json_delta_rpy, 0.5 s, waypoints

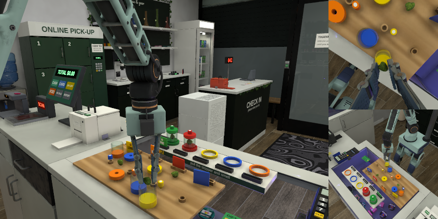R 421 46 101, 0 0 -100, 79 -61 0, 23. Base. Camera 53 -353 420, 72 65 -25, 67 -74 -1

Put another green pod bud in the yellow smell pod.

{"arm": {"position": {"x": 0.5, "y": 0.2, "z": -14.1}}}
